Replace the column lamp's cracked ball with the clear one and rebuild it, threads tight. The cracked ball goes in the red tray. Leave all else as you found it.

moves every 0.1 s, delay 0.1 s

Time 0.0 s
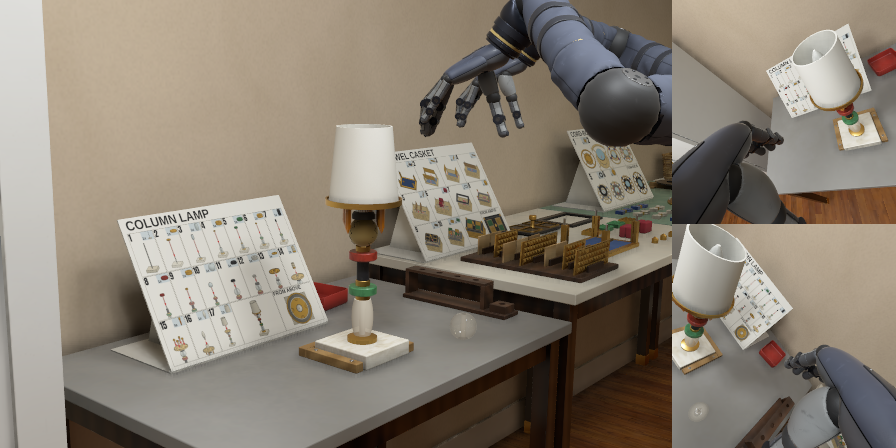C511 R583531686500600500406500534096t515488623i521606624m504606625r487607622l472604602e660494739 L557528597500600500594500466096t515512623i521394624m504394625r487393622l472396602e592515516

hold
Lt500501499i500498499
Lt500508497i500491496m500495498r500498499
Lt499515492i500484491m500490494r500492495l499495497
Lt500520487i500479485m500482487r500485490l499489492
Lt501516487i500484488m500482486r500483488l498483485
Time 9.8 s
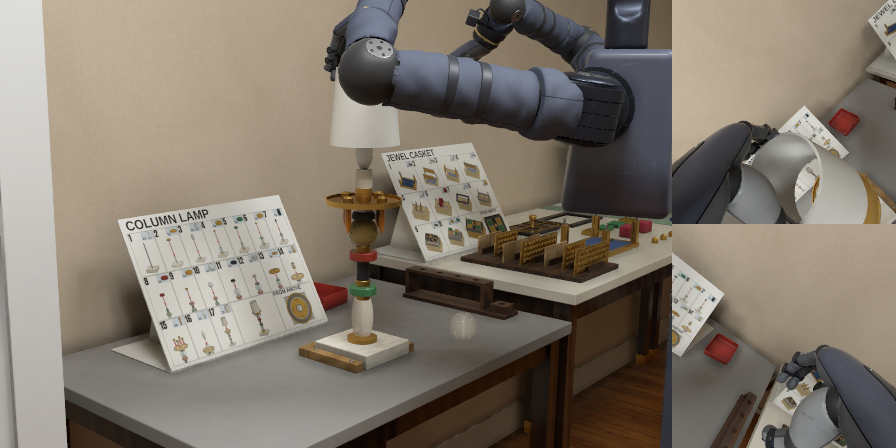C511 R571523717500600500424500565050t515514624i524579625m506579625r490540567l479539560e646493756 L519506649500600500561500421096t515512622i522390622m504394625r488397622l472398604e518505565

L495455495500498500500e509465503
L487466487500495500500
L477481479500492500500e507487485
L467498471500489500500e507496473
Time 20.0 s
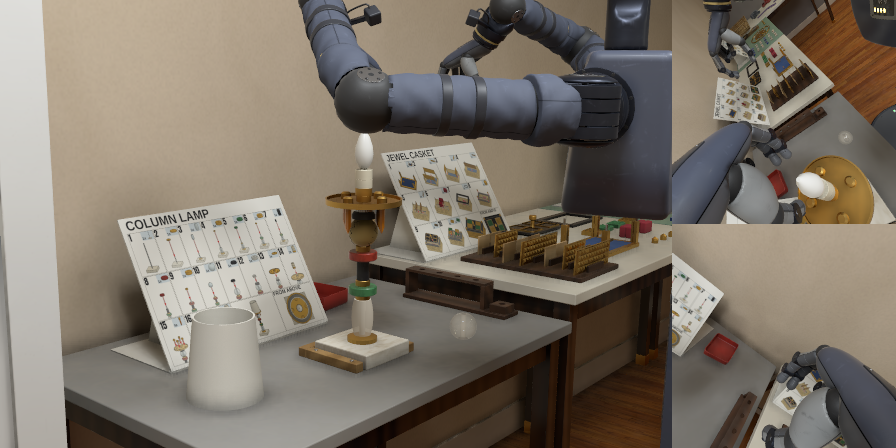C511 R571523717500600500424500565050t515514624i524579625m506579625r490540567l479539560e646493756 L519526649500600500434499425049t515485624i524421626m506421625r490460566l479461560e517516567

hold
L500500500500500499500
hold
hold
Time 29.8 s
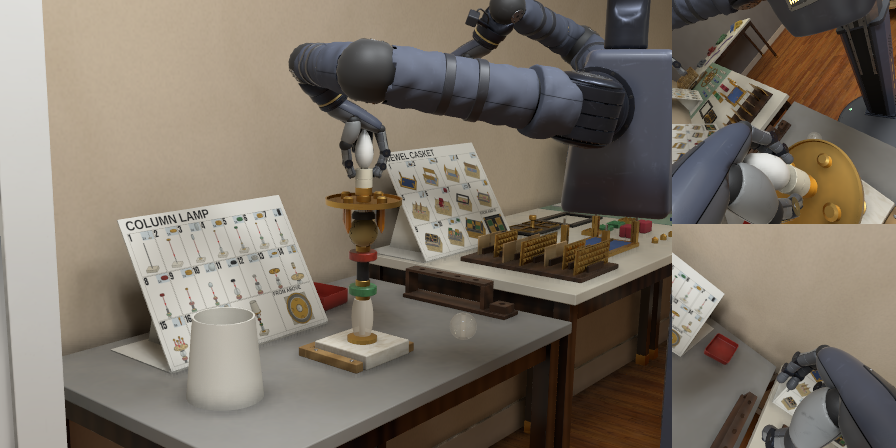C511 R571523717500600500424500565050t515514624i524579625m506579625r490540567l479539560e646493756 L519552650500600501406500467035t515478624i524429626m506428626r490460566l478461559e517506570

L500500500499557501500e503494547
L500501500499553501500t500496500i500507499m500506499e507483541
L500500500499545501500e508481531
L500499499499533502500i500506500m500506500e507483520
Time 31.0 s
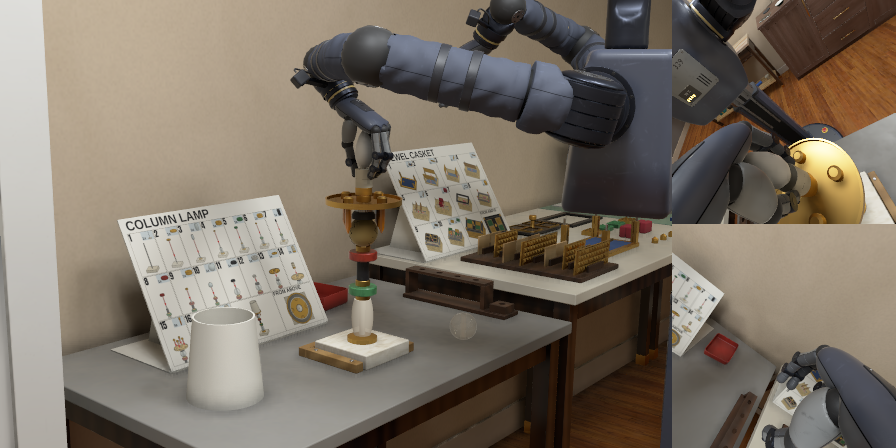C511 R571523717500600500424500565050t515514624i524579625m506579625r490540567l479539560e646493756 L519552650500600500413500549022t514473624i524434625m507436625r490460563l479461557e519500591

L500500499500444500500t505481495m499511496r500500497l500500498
L500500499500443500500m500510496r500500497l500500498e503494449
L500500499501443500500
L500500499501443500500t505480494r500499498l500499498e511490449
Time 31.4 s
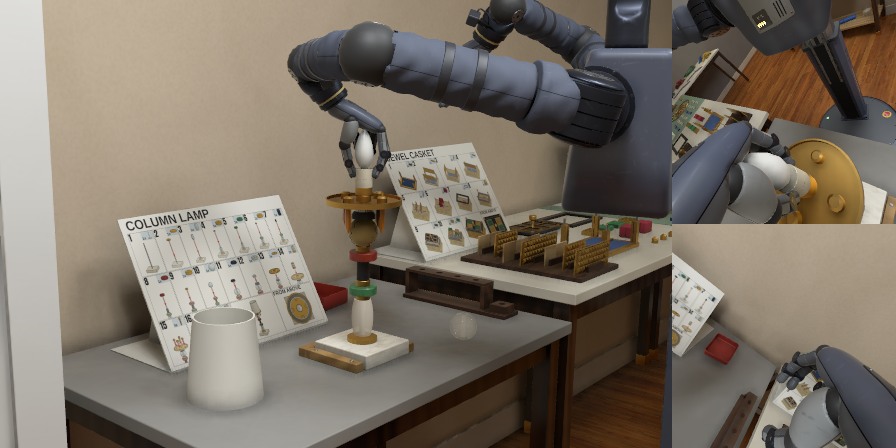C511 R571523717500600500424500565050t515514624i524579625m506579625r490540567l479539560e646493756 L519552650500600499404499472022t513473624i524435625m506437625r490461560l479461554e518498573

L500500499501443500500
L501500499500445500500e518479461
L501500499501449500500t505479494r500499499l500499499
L502500500501453500500e521465484
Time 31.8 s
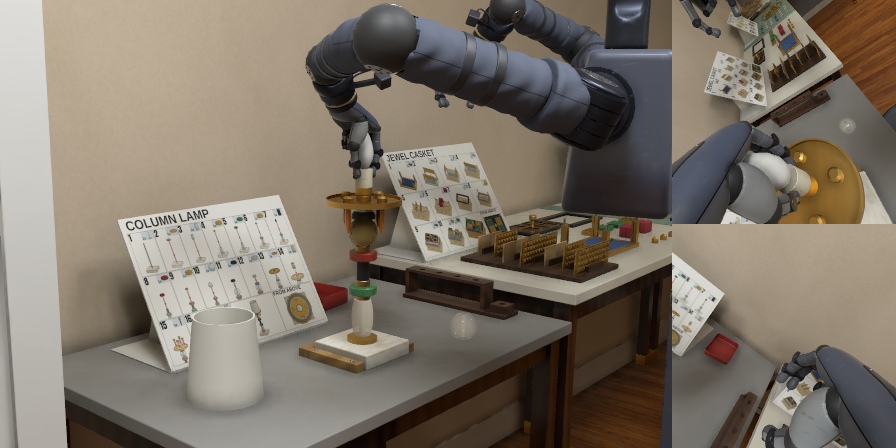C511 R571523717500600500424500565050t515514624i524579625m506579625r490540567l479539560e646493756 L519552650500600499455499411022t513473624i524435626m506437625r490460558l479460552e524493554

L502500500501460500500
L502500501500466500500t506479494m500509497r499499499l500499499e523454509
L503500501500468500500
L503500501500469500500e528451526
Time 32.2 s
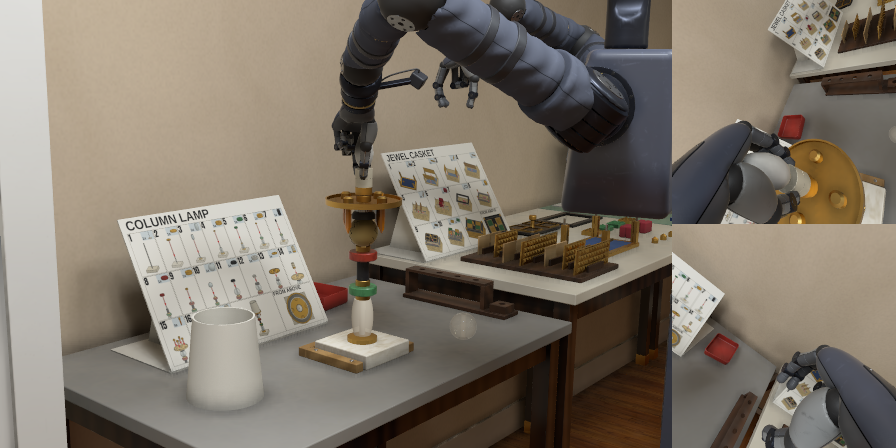C511 R570523717500600500424500565050t515514624i524579625m506579625r490540567l479539560e646493756 L518552650500600500519500402022t513473624i524435625m506437625r490459557l478458551e535471554

L503500501500471500500r500498499e521466523
L503500501499473500500e513480519
L502500501500473500500e504491514
L502500501500472501500e496500510
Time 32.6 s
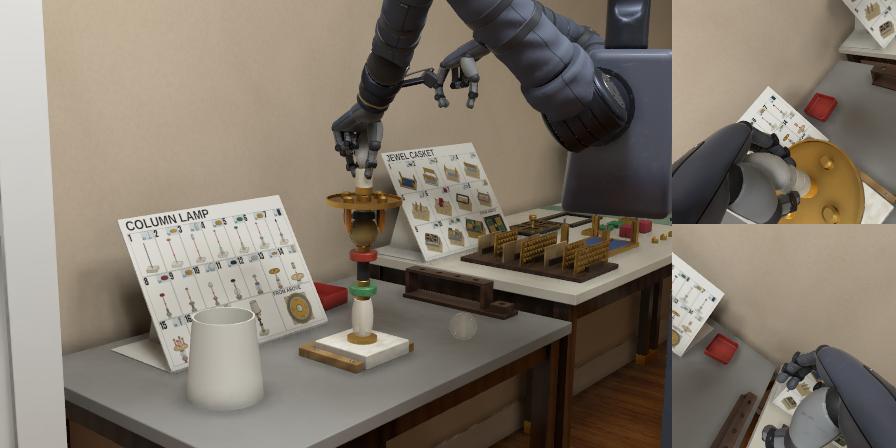C511 R571523717500600500424500565050t515514624i524579625m506579625r490540567l479539560e646493756 L518552649501600499557499418022t513473624i524435626m506437625r490457556l478458551e541462561

L503500501500463501500t507479493e487509515
L502500502500451500500e480516525
L502500502500445500500e480516537
L502500503500444500500
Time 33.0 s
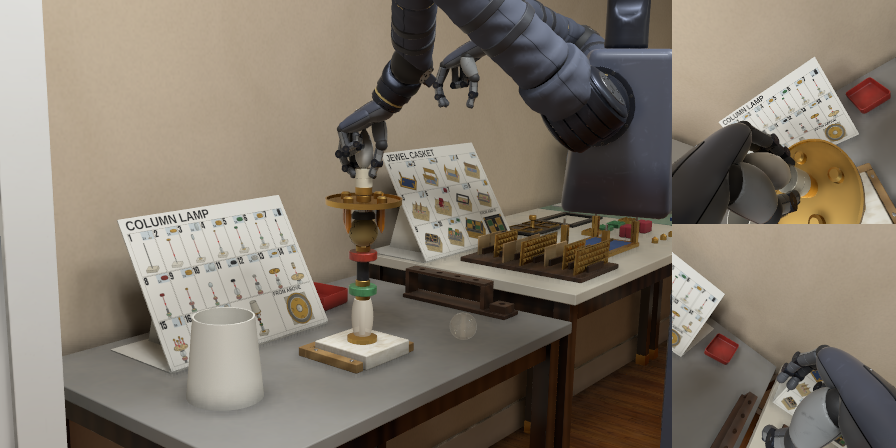C511 R571523717500600500424500565050t515514624i524579625m506579625r490540567l479539560e646493756 L518552649500600500590500456022t514473624i524435626m506437625r490457556l478458551e537465566

L502500503500444500500
L502500503499443500500e507496555
L501500503499443500500
L500500503500445500500e496515539
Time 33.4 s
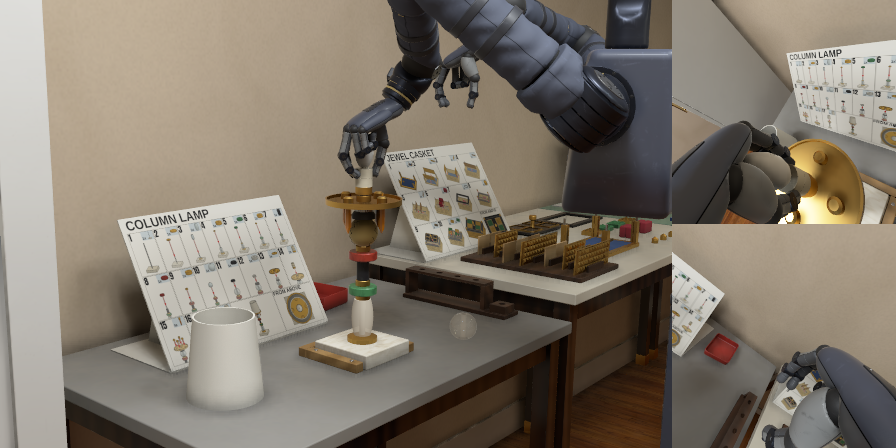C511 R571523717500600500424500565050t515514624i524579625m506579625r490540567l479539560e646493756 L519551649500600501593499536022t514473624i524435626m506437625r490457556l478458551e536466587

L500500503500451500500t507479494i498512496
L500500503500461500500
L500500503500477500500
L499500502500491500500
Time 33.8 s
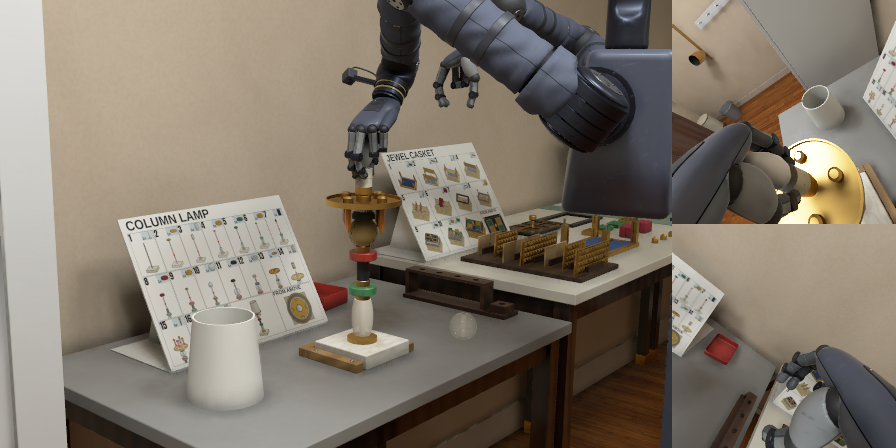C511 R571523717500600500424500565050t515514624i524579625m506579625r490540567l479539560e646493756 L519551649500600500544500590022t515473624i524434626m506436625r490457556l478458551e535472600

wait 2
Lt505484495i499511497m499507497
Lt502494499i499504499m500503499
L499500502500501500500t500501500i500499500m500499500
L499500502500504500500t500502500i500498500m501498500
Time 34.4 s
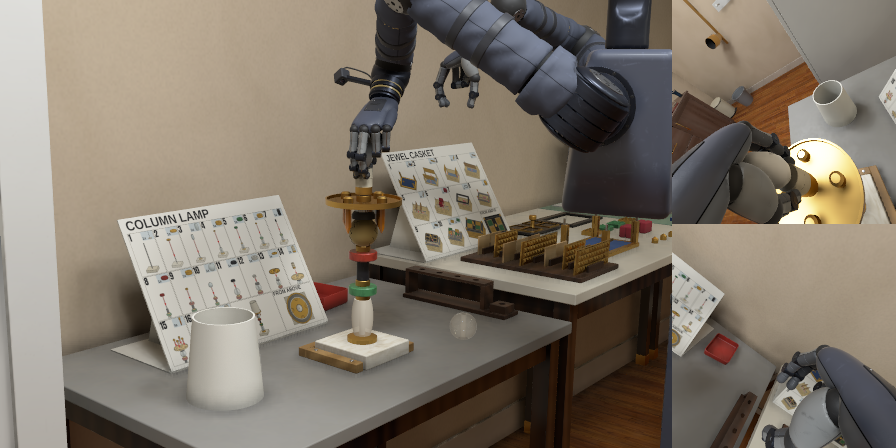C511 R571523717500600500424500565050t515514624i524579625m506579625r490540567l479539560e646493756 L519551649500600500541500591023t515473624i524434626m506436625r490457556l478458551e534472601

L499500502501516500500t500503500i500497500m500497500
L499500501501530500500t501504500i500497500m500496500
L499500501500543500500t500503500i500497500m500494500r500501502l500500502
L499500500500551500500m500495499r500502506l501502505e498493467
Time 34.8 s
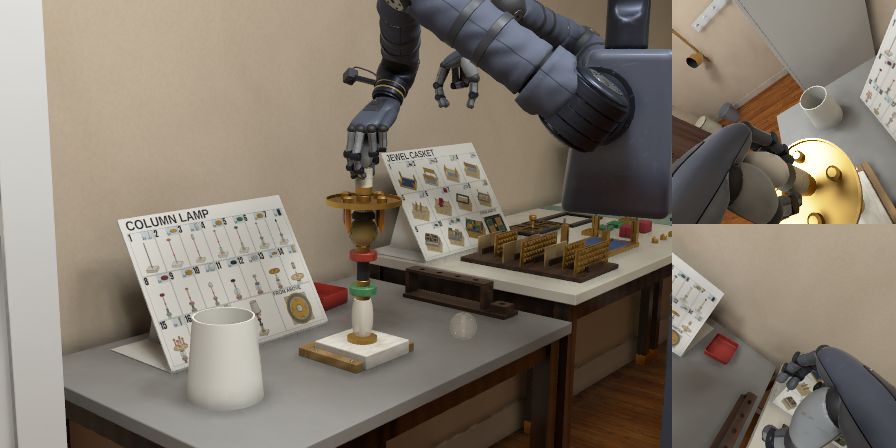C511 R571523717500600500424500565050t515514624i524579625m506579625r490540567l479539560e646493756 L519551650500600500560500580031t515476624i524430626m506431626r490457556l478458551e534471597

L500500500501555500500m500498499r500501504l501503506
L501499499501556500500i500501500r500503504l500501503
L500499499500556501500m500501500r500502504l500500502e494508446
L499500499500556501500l500500502
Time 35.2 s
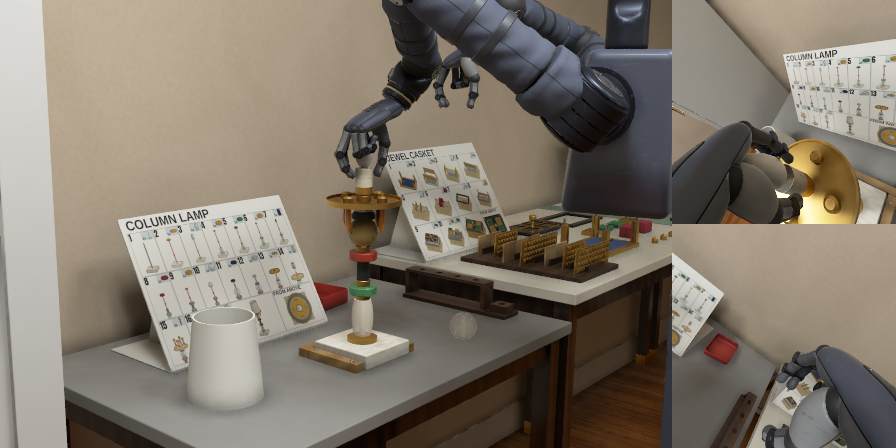C511 R571523717500600500424500565050t515514624i524579625m506579625r490540567l479539560e646493756 L519551650501600500600499503035t515478624i524429626m506428625r490460562l478460556e531471575

L500501500500555500500r500500502e496520444
L500500500500553499500r500500502
L500500499501547500500r500499502l501500501e499522459
L499500499501542500500r500499502
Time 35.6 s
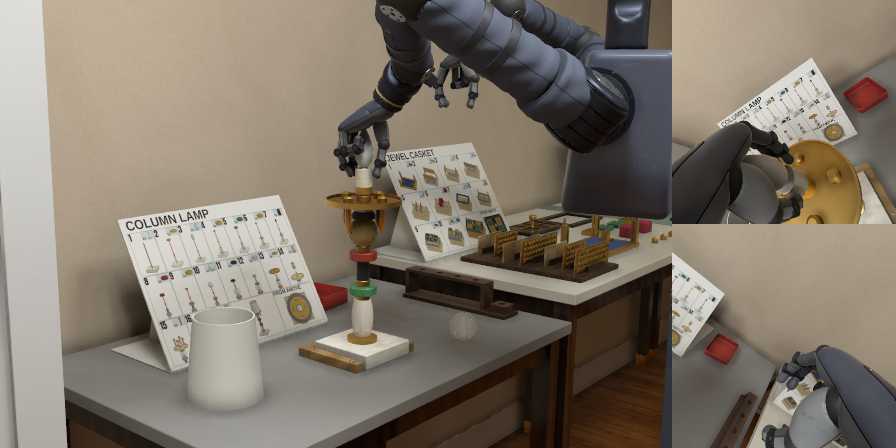C511 R571523717500600500424500565050t515514624i524579625m506579625r490540567l479539560e646493756 L519551650500600499572499431034t515478624i524429626m506428625r490461565l478460558e530480554

L500500500500539499500
L499500501500538499500l500501501e492532484
L499500501501537500500e487543488
L499501499501538500500e487542495
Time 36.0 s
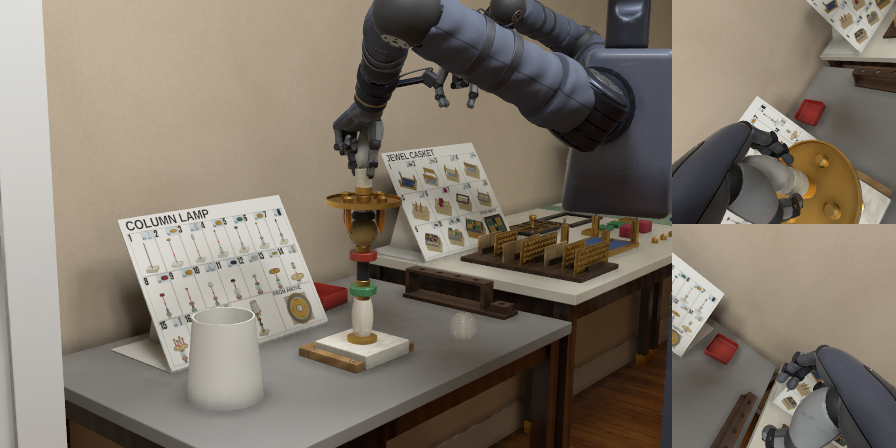C511 R571523717500600500424500565050t515514624i524579625m506579625r490540567l479539560e646493756 L519551650500600499530499405034t515478624i524429626m506428625r490460566l479461559e528488548

L499501498500540500500
L500501499500542500500r500500499
L501500501500546500500
L500500501500551500500e486514533
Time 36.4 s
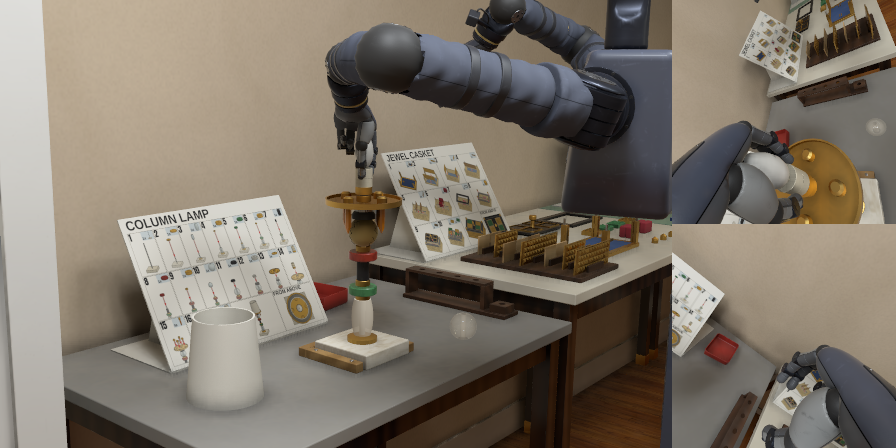C511 R571523717500600500424500565050t515514624i524579625m506579625r490540567l479539560e646493756 L519551649500600500473500404034t515478624i524429626m506428625r490460566l479461560e523502549

L500500501500555500500
L500500501500556500500
L500501500499556500500e491505553
L500501500499557501500
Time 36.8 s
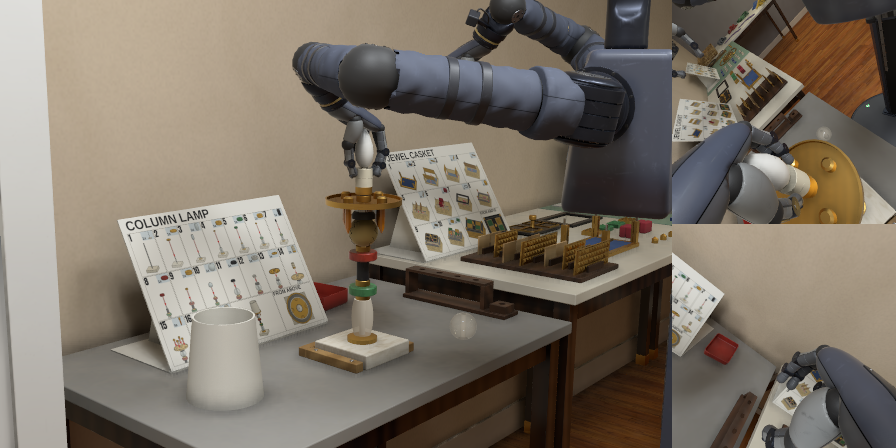C511 R571523717500600500424500565050t515514624i524579625m506579625r490540567l479539560e646493756 L519551650500600501413500450034t515478624i524429626m506428625r490460566l479461560e518508566

L500500500499557501500e499498552
L500500500499556501500e504487546
L500500500499552501500t500496500i500507499m500504500e508475540
L500500500499545501500e509476530
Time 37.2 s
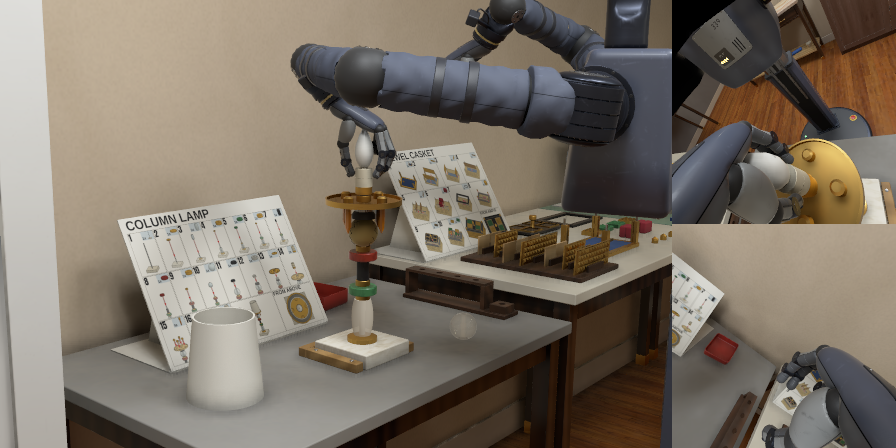C511 R571523717500600500424500565050t515514624i524579625m506579625r490540567l479539560e646493756 L519552650501600501408500539034t515478624i524429626m506428625r490460566l479461560e518504590

L500499500499532501500t500496500i500506499m500504500e508481520
L499499499499515501500t500497500i499500500m500504500
Lt500501500m500504500
L499500499500499501500m500504500
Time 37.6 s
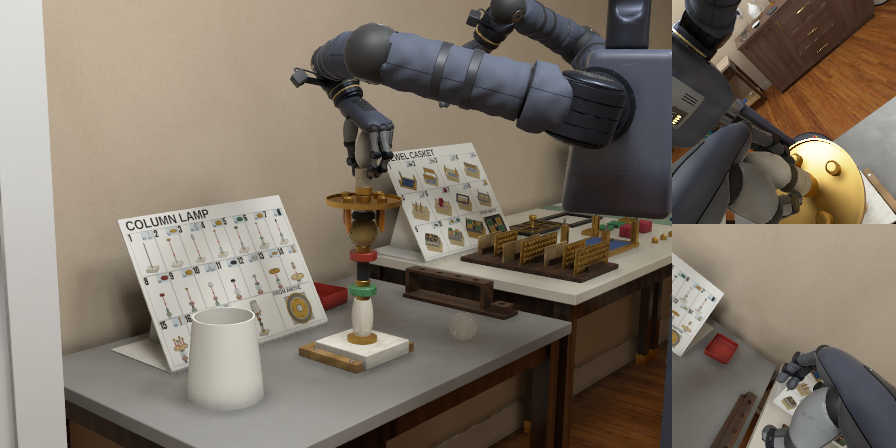C511 R571523717500600500424500565050t515514624i524579625m506579625r490540567l479539560e646493756 L519551650501600500429500570027t515475624i524433626m506433625r490460566l479461560e520499595

L499500500500492501500t500496499i500503499m500501499
L499500500500479501500t501487497i500507498m500505498r500500498l500499498
L499500500500465500500t502480494i499511497m500508496r500500497l501500497e497500480
L500500500500453500500t503482495m500509497r500500497l501499497
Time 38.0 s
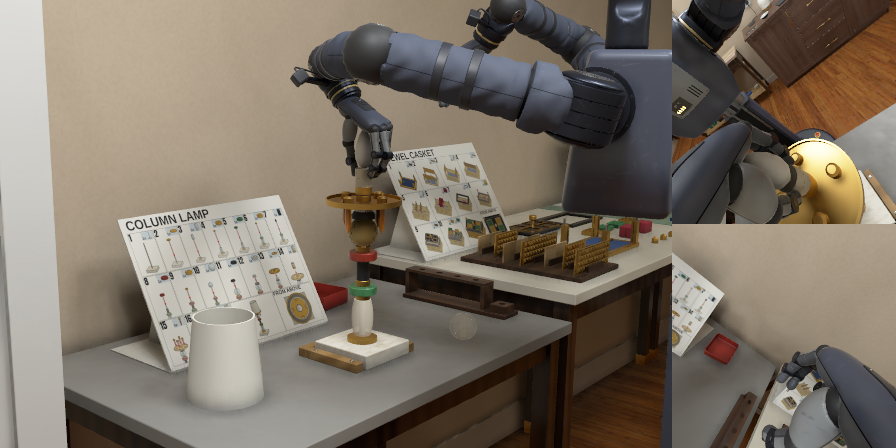C511 R571523717500600500424500565050t515514624i524579625m506579625r490540567l479539560e646493756 L519551650499600500420500560025t514474624i524433625m506435625r490460565l478461559e520499593

L500500499500446500500t503482495r500500497l501499497e497498459
L500499499501444500500t503481495i498511497m499509497r500500497
L500499499501444500500t504481495r500500497l500500498e503495449
L501500499501444500500r500500497l500500498
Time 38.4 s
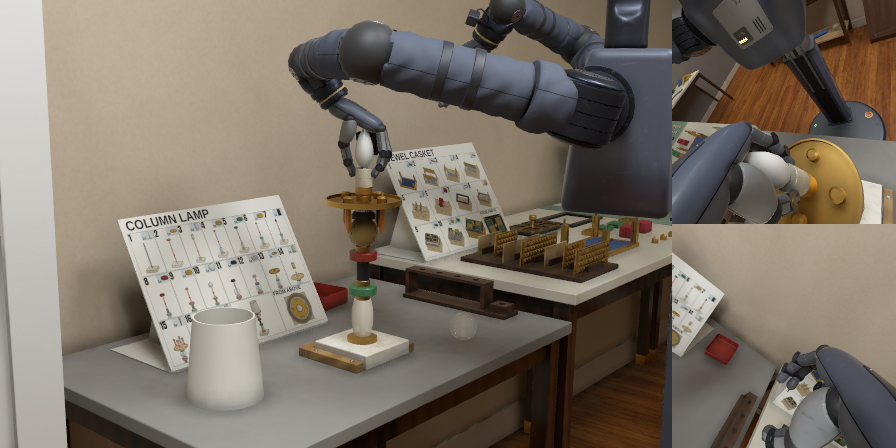C511 R571523717500600500424500565050t515514624i524579625m506579625r490540567l479539560e646493756 L519551650499600499402499480022t514472624i524434625m506436625r490460561l479460555e519498572

L501500500500443500500e512488450
L501500500500443500500m500508497r500499497l500499498
L501500500501446500500e518479462
L501499500501451500500
